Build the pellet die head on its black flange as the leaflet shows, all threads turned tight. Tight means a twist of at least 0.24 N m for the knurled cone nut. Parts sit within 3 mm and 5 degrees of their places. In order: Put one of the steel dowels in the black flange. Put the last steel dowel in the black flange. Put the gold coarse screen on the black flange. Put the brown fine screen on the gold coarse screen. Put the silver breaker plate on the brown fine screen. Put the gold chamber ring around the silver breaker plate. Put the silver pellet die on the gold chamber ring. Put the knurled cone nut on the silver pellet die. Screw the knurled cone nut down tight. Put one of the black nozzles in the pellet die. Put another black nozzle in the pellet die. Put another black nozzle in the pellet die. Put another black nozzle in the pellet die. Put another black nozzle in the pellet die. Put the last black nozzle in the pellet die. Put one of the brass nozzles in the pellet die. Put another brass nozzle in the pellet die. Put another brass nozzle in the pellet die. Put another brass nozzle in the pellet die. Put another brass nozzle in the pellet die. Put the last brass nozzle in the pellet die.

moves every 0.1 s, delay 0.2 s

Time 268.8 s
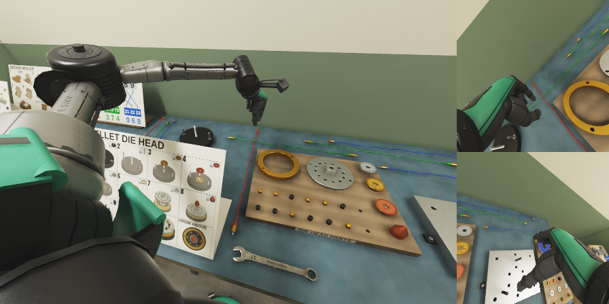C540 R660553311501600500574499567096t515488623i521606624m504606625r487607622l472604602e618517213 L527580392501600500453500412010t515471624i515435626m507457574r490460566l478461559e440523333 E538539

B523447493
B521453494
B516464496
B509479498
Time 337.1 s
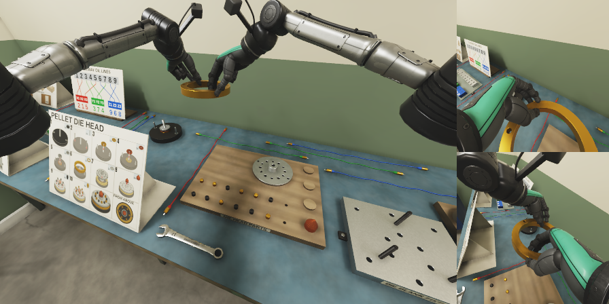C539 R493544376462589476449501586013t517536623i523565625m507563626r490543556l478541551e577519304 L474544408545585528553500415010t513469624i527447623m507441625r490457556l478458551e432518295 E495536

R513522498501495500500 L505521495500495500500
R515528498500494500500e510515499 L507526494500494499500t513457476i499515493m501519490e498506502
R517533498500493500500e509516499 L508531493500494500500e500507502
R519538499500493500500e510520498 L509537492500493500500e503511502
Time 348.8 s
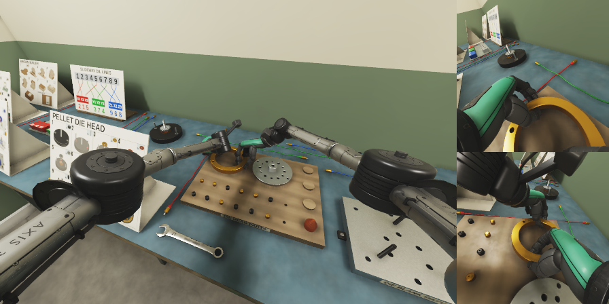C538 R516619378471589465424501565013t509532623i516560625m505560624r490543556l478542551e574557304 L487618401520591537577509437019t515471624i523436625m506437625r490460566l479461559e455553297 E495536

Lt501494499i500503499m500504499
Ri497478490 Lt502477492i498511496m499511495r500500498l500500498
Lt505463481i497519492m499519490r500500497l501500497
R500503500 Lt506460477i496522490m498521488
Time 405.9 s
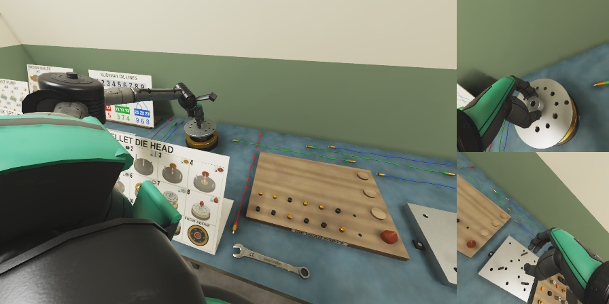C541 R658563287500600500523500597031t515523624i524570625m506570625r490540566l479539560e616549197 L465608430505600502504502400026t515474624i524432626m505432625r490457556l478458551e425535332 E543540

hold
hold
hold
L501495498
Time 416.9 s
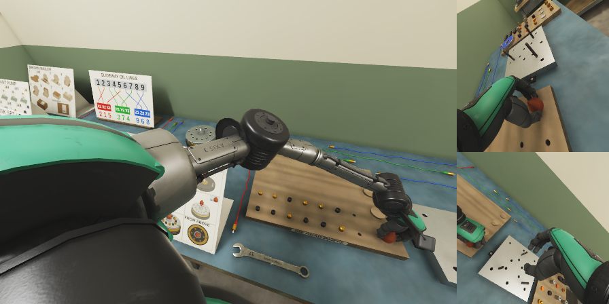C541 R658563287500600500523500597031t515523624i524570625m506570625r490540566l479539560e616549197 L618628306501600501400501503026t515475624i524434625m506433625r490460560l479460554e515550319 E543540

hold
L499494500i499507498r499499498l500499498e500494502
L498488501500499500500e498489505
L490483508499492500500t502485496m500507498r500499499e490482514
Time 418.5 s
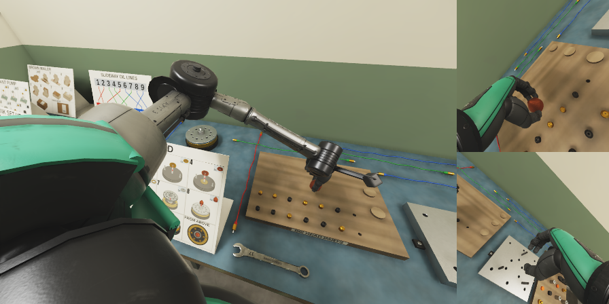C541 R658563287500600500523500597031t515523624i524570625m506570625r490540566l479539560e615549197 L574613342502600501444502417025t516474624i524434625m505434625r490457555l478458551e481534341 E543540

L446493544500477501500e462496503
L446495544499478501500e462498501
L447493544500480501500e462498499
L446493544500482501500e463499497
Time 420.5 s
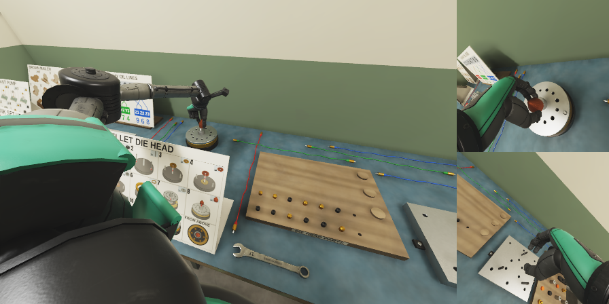C541 R658563287500600500523500597031t515523624i524570625m506570625r490540566l479539560e616549197 L467606428500600501545501410025t516474624i524434625m505434625r490457555l478458551e432534336 E543540

hold
hold
L500502500500500499500
L501506500500501498500
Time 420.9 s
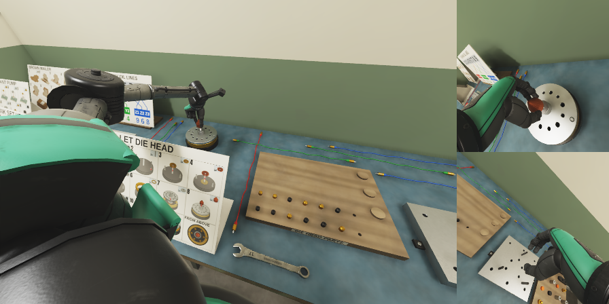C541 R658563287500600500523500597031t515523624i524570625m506570625r490540566l479539560e616549197 L464608430500600501546501411025t516474624i524434625m505434625r490457555l478458551e433535336 E543540

L501509500
L501509500
L500506500
hold
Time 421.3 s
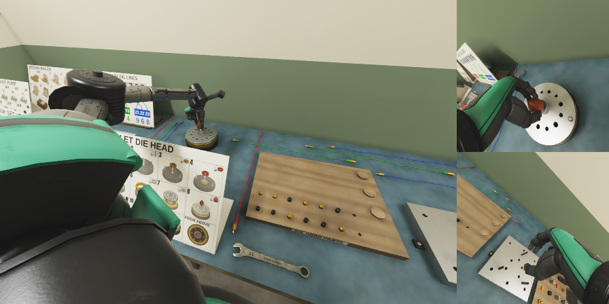C541 R658563287500600500523500597031t515523624i524570625m506570625r490540566l479539560e616549197 L464611430502600501545500411025t516474624i524434625m505434625r490457555l478458551e433536337 E543540

Lt500482495i498511497m501509497
hold
L500500499499503500500
L501500498499519501500
L501500498499536501500
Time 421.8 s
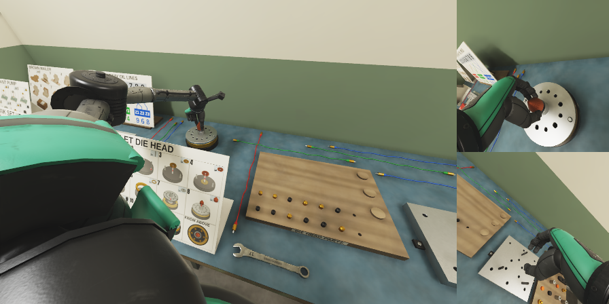C541 R658563287500600500523500597031t515523624i524570625m506570625r490540566l479539560e616549197 L464612430502600501545500411026t516474624i523433625m506433625r490457555l478458551e434536337 E543540

L501501497500543501500
L501501497500543500500
L501501497499540500500
L501501498499537500500
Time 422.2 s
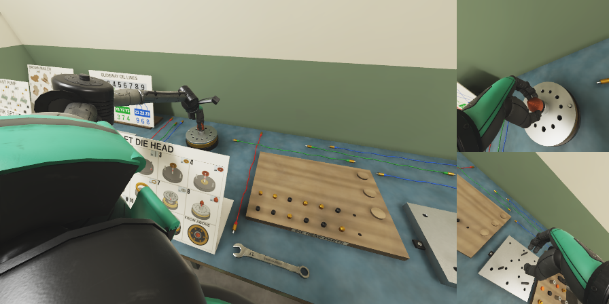C541 R658563287500600500523500597031t515523624i524570625m506570625r490540566l479539560e616549197 L465612430500600501500501400026t515473624i523433625m506433625r490457555l478458551e428537334 E543540

L500501498500534501500
L500501498500535501500
L500501498499536500500
L500501498499535500500
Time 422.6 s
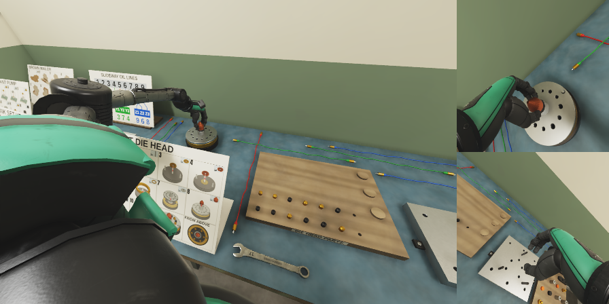C541 R658563287500600500523500597031t515523624i524570625m506570625r490540566l479539560e616549197 L465612430500600501452500412026t514473624i523433625m506432625r490457555l478458551e427538333 E543540

L501501498500523499500t503482495i499512497m500511496
hold
hold
Lt503482495i498510497
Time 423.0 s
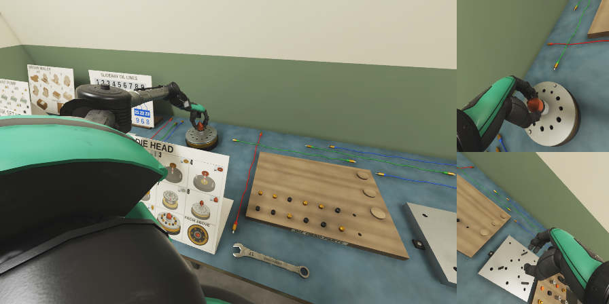C541 R658563287500600500523500597031t515523624i524570625m506570625r490540566l479539560e616549197 L465611430500600501423501436026t514474624i523434625m506433625r490457555l478458551e434543336 E543540

Lt502491498i499505498m500505498
Lt500501500i501500500m500501500
Li500499500m500499500
Lt500501500i500498500m500498500
L500501498t500502500i499498500m500498500
Lt500503500i500497500m500497500
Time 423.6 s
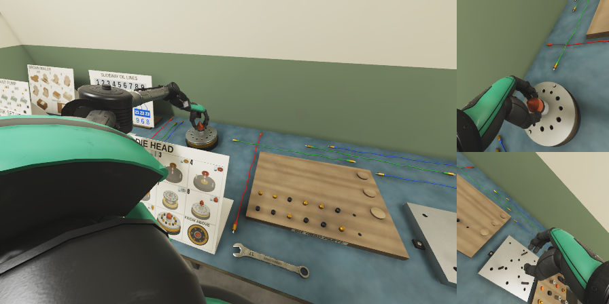C541 R658563287500600500523500597031t515523624i524570625m506570625r490540566l479539560e616549197 L465612430501600501422501437029t514476624i524432625m506431625r490457555l478458551e435543337 E543540

Lt500504500i500497500m500497500
Lt500502500m500497500
Lt501501500i500498500r500501502l500501501
Li500498500r500502504l500502504
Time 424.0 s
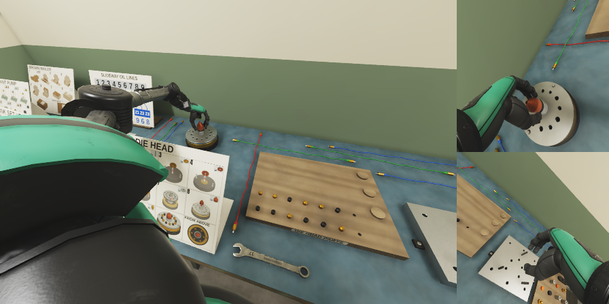C541 R658563287500600500523500597031t515523624i524570625m506570625r490540566l479539560e616549197 L465612430501600501422501437035t514478624i524429625m506428625r490457555l478458551e434543337 E543540

L500499500500491501500m500501500r500503505l501502506
L499498500500478501500m500501500r500501506l500500504
L499497500500469500500r500501503l500500502
L500497499501466499500r500500502l500500502
L501498499501465499500r500500502
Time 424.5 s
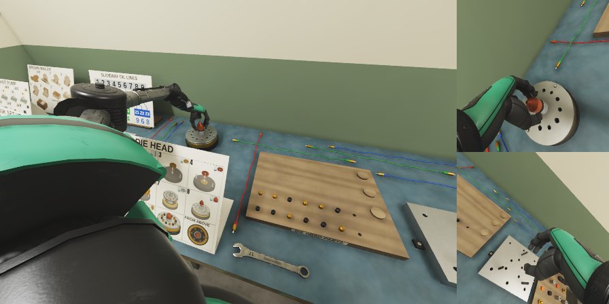C541 R658563287500600500523500597031t515523624i524570625m506570625r490540566l479539560e615549197 L465612430499600500431500427037t514479624i524427625m506427625r490460561l478460556e431541335 E543540

L502499500500465499500r500500502
L501499500500464500500r500500502l501500501
L501500500500460500500r500500502l501500501
L500499501501455500500
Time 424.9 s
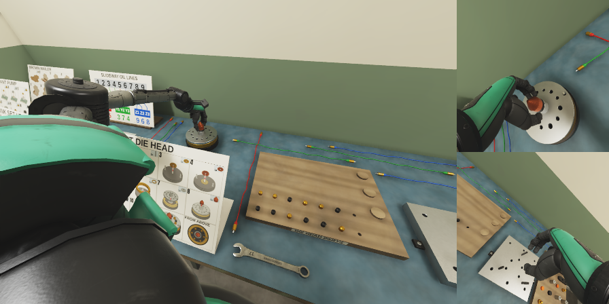C541 R658563287500600500523500597031t515523624i524570625m506570625r490540566l479539560e616549198 L465611430501600500473500404038t514479624i524427625m506427626r490460564l478460558e425538333 E543540

L499499501501449500500l500501501
L499499501501444500500
L500500501500444501500e551504519
L500500501500448501500
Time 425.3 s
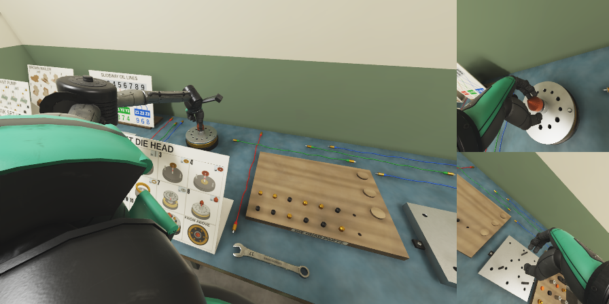C541 R658563287500600500523500597031t515523624i524570625m506570625r490540566l479539560e616549197 L465611430501600500533500406037t514479624i524427625m506427626r490460566l479461559e431538335 E543540

L500499501500453501500
L500500499500467501500
L500500498499484500500
hold
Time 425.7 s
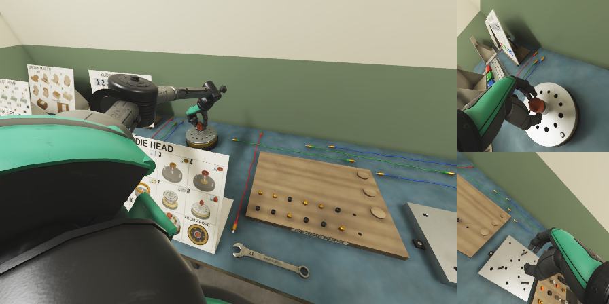C541 R658563287500600500523500597031t515523624i524570625m506570625r490540566l479539560e615549197 L464611430501600501587500451037t514479624i524427625m506427626r490460566l478461559e451540342 E543540

hold
hold
hold
L501501500
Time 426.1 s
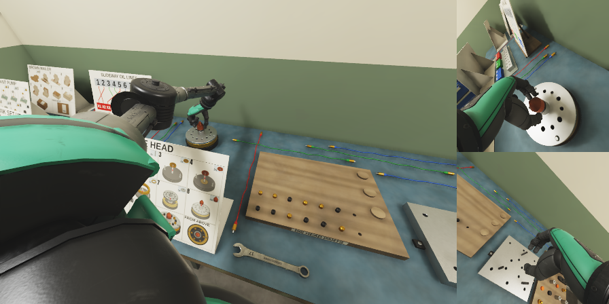C541 R658562287500600500523500597031t515523624i524570625m506570625r490540566l479539560e616549197 L465611430501600500593499464037t514479624i524427625m506427626r490460566l478461559e458542342 E543540

L501501501
hold
hold
hold
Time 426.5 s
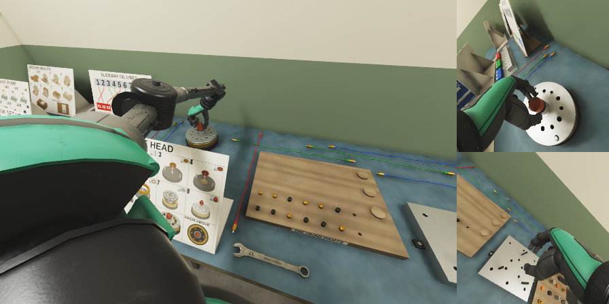C541 R658563287500600500523500597031t515523624i524570625m506570625r490540566l479539560e615549197 L465611430501600500593500464037t514479624i524427625m506427626r490460566l478461559e458543342 E543540

Lt501497500i500503500m500504499
Lt501496500i500504500m500505499
Lt500496500i500504500m500505500
Lt500496500i500504500m500504500
Li500504500m500499500
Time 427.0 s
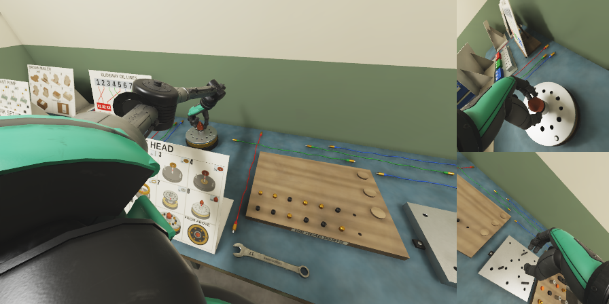C541 R658562287500600500523500597031t515523624i524570625m506570625r490540566l479539560e616549197 L465611430501600500593499464032t515477624i524429625m506430625r490460566l478461559e459543342 E543540

Lt500499500i500501500m500501500
Lt501491498i499504499m500505498r500500498l500499499
Lt501485496i499507498m500508497r500500497l501500497
L500500500500505500500t501486497m500507498l501499497
L500500500500521500500t501486496i499508498m500508498r500500497
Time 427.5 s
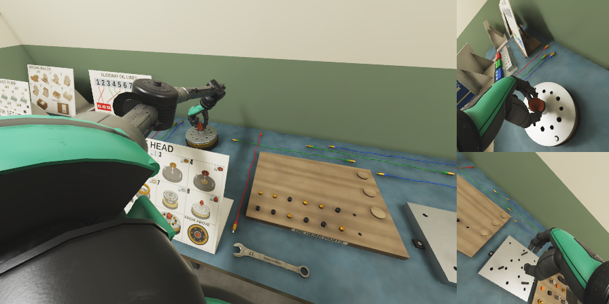C541 R658562287500600500523500597031t515523624i524570625m506570625r490540566l479539560e616549197 L465611430501600500593500464027t515474624i524431625m506432625r490460565l478461559e459543342 E543540

L500500499500536500500t501486496r500500497l501499498e449485493
L500500499500546500500t501484496i499508498l500500498
L500500499499553499500t501484496m500508497r500500497l500500498
L501500499499556499500t501482495i499510498m500509497l500500498
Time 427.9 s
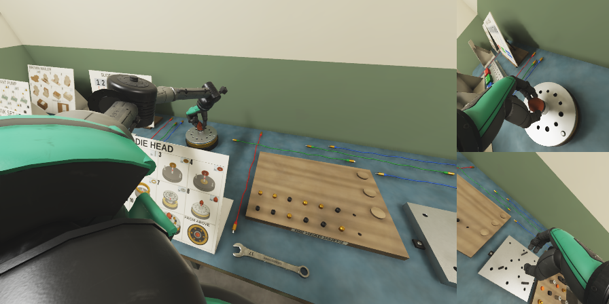C541 R658563287500600500523500597031t515523624i524570625m506570625r490540566l479539560e616549198 L465611430500600500576500435026t515473624i524432625m506433625r490460561l479460555e447540341 E543540

L501500499500554499500t501481494m500510496r500499497l500499498
L502500499500550500500i498511497l500499498
L502500499500544500500l500499498
L502500500500538500500r499499498
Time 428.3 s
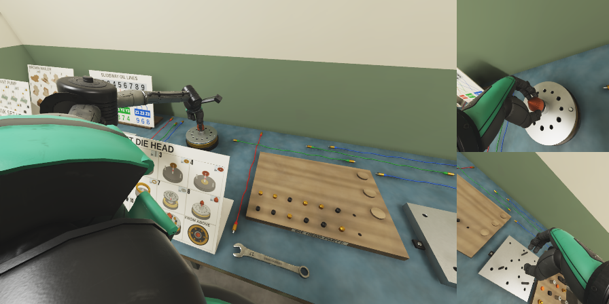C541 R658563287500600500523500597031t515523624i524570625m506570625r490540566l479539560e616549197 L464611430500600500511500401025t515473624i524432625m506432625r490459558l479459553e429538335 E543540

L501500500499535499500
L501500500499535500500
L501499500499535500500r500498499
L501499501500535500500
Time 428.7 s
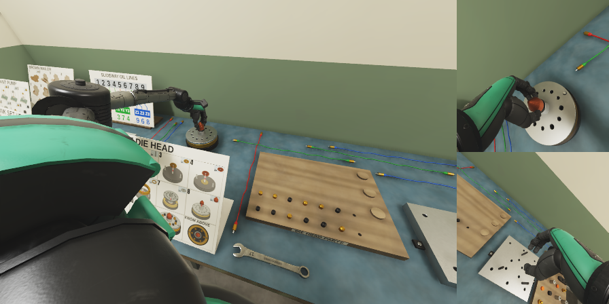C541 R658563287500600500523500597031t515523624i524570625m506570625r490540566l479539560e616549197 L464611431500600500458500409025t515473624i524432625m506432625r490458556l478459551e426539333 E543540

L502499500500530499500
L502499499500518499500
L501499499500507500500
hold
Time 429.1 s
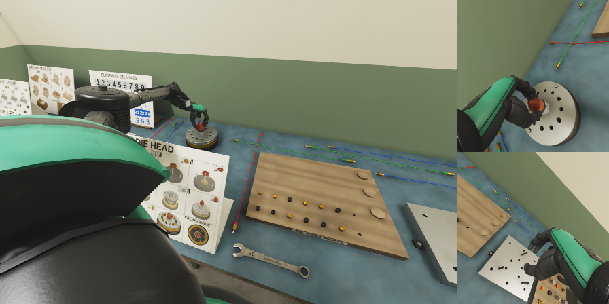C541 R658563287500600500523500597031t515523624i524570625m506570625r490540566l479539560e616549197 L465611431501600500424501435026t515474624i524433625m506433625r490457556l478459551e434543336 E543540

hold
Lt501487497i499505499m500506499
Lt500498500i500501500m500501500
Lt500501500i500499500m500499500
Lt500501500i500499500m500499500
Lt500501500i500498500m500498500
Lt500502500i500497500m500497500
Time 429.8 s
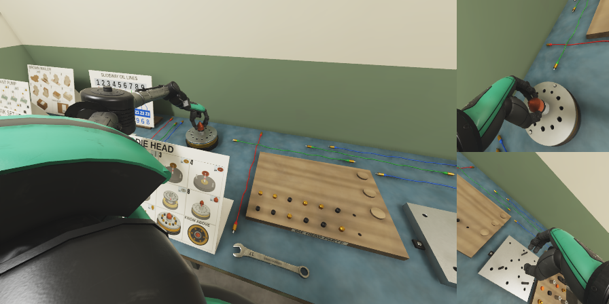C541 R658563287500600500523500597031t515523624i524570625m506570625r490540566l479539560e616549197 L465611431501600501422501437028t515476624i524432625m506432625r490457556l478459551e436544337 E543540

Lt501503500m500497500
hold
Li500499500m500498500r500501502l500501502
Li500499500r500502506l500502505
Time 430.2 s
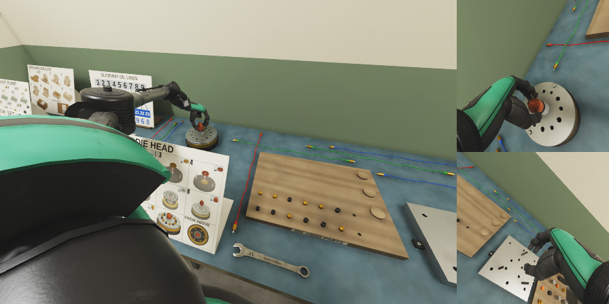C541 R658563287500600500523500597031t515523624i524570625m506570625r490540566l479539560e616549197 L465611431500600500422501438034t514478624i524429625m506429625r490457556l478459551e435544337 E543540

L500500500500495500500i500498500r500501504l500501504
L500500499500482500500m500499500r500503504
L499500498500470500500r500502504l501500502
L499499498501465500500
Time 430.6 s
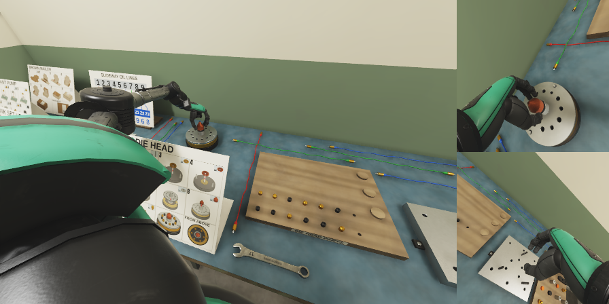C541 R658563287500600500523500597031t515523624i524570625m506570625r490540566l479539560e616549197 L465611431500600500423500436037t515479624i524428625m506427625r490458560l478460555e435544337 E543540

L501499498501464499500
L502499499501465499500r500500502l500500502
L501500500500465500500
L500500501500461500500l500500502
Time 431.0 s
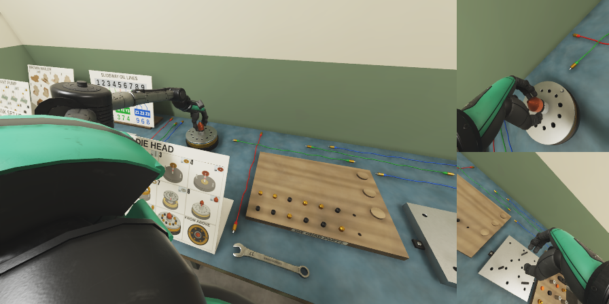C541 R658563287500600500523500597031t515523624i524570625m506570625r490540566l479539560e616549198 L465611430500600500459500409038t515480624i524427625m506427625r490460564l479460557e426540333 E543540

L500500501501455500500r500499501
L500499501501450500500
L500499501501445500500
L500499501500443500500
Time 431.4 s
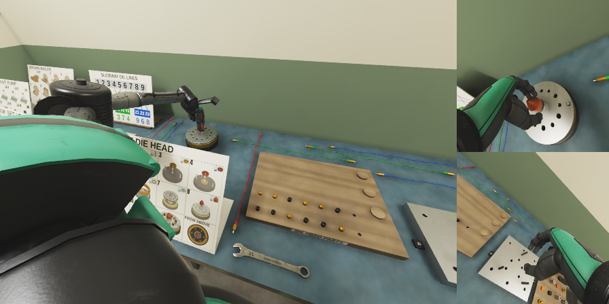C541 R658563287500600500523500597031t515523624i524570625m506570625r490540566l479539560e616549197 L465612430501600500512500401038t515480624i524427625m506426625r490460566l478460559e427539334 E543540

L500500500500446501500
L500500500500451501500
L500500499500464501500
L500500498499482500500
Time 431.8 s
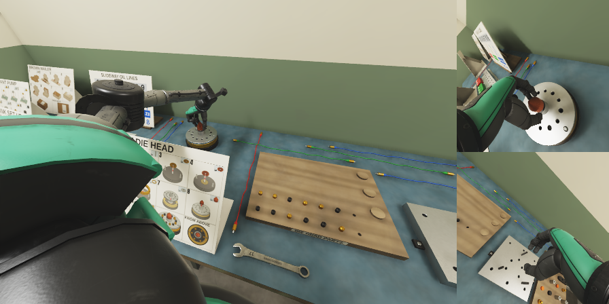C541 R658563287500600500523500597031t515523624i524570625m506570625r490540566l479539560e616549197 L465611430501600501577500436038t515480624i524427625m506426625r490460566l478460559e444542340 E543540

hold
hold
L500500500500500500500
L500500500
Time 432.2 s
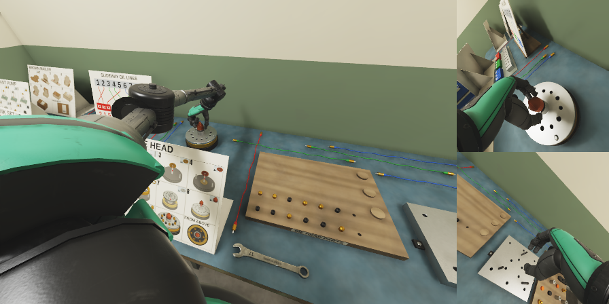C541 R658563287500600500523500597031t515523624i524570625m506570625r490540566l479539560e615549197 L465612430500600501593500464038t515480624i524427625m506426625r490460566l478460559e457545342 E543540

Lt500497500i500503500m500503500
Lt500495500i500504500m500505500
Li500504500m500505500
Lt500496500i500504500m500505500
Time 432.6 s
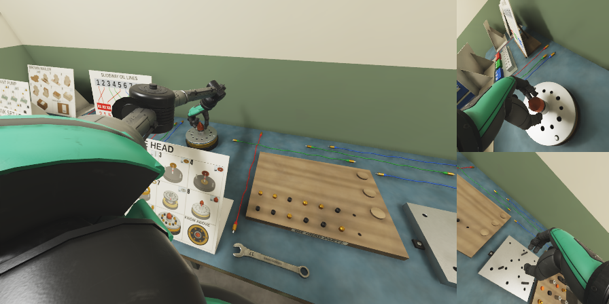C541 R658563287500600500523500597031t515523624i524570625m506570625r490540566l479539560e616549197 L465612430500600501593500464038t515480624i524427625m506427625r490460566l478460559e457545342 E543540

Lt500496500i500499500m500505500
Lt499500500i500501500m500501500
Lt500492498i499505499m500504498r500500499l501500499
Lt501484496i499509498m500507497r500500497l500500497
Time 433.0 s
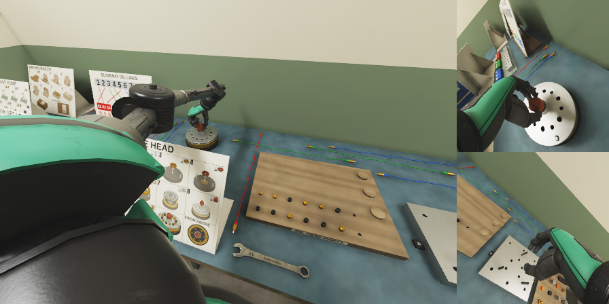C541 R658563287500600500523500597031t515523624i524570625m506570625r490540566l479539560e616549197 L465612430500600501593500464029t515475624i524430625m506432626r490460566l478460559e457545342 E543540

L500500500500504500500t501486496i499507498l501500497
L500500500500519500500t501486496i499508498m500508497r500500497e471490498
L500500500500536500500t501486496r500500497l501499498
L500500500499547500500t502484496i499508498m500509497l500500498
L500500500499554500500r500500497l500500498
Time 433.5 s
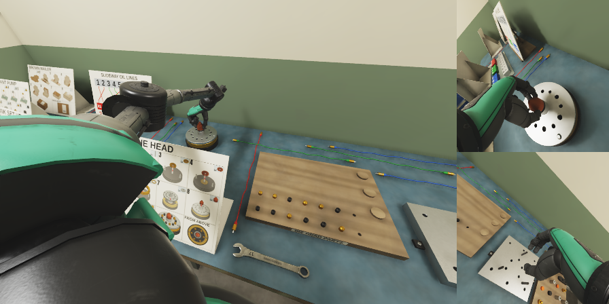C541 R658563287500600500523500597031t515523624i524570625m506570625r490540566l479539560e615549197 L465612430500600501586500449026t515473624i524431625m506432625r490460563l479460556e453543342 E543540

L501500500499556499500i499509498r500500497l500500498
L501500500500554499500t502483495m499509497l500499498
L502500500500550499500t502481494i499510498m499511496r500499497l500499498
L502500499500544500500l500499498
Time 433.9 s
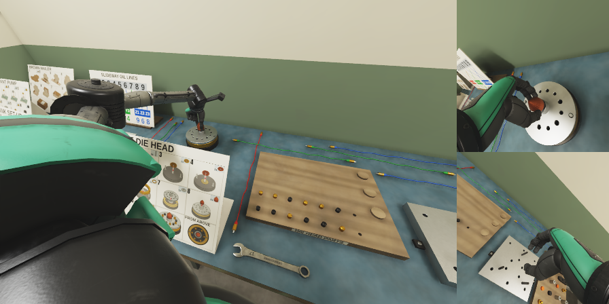C541 R658562287500600500523500597031t515523624i524570625m506570625r490540566l479539560e616549198 L465611430500600500537500407026t515473624i524431625m506432625r490460560l479460554e432540336 E543540

L502500500500538500500t502481494
L502500500500535500500r499499499
L502500500499535500500
L501499500499536500500
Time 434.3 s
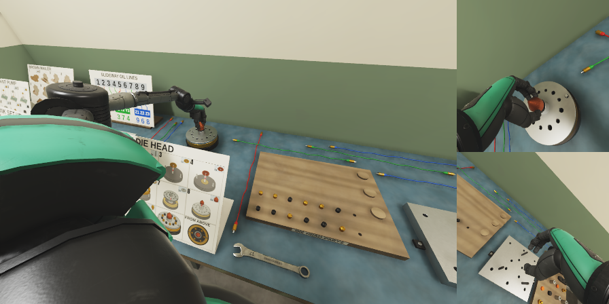C541 R658562287500600500523500597031t515523624i524570625m506570625r490540566l479539560e616549197 L464611430500600500470500405025t515473624i524432625m505433625r490459557l478459551e425540332 E543540

L501499501500537500500t502480494r500498499
L502499500500530500500
L502499499500517500500
hold
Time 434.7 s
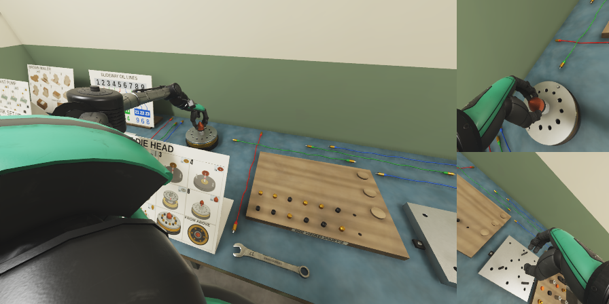C541 R658562287500600500523500597031t515523624i524570625m506570625r490540566l479539560e616549197 L464611431500600500428500431025t516474624i524433625m505434625r490458556l478459551e431543335 E543540

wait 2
Lt501488497i499505499m500505498
Lt500499500i500501500m500501500
Lt500501500i500499500m500499500
Lt500501500i500498500m500498500
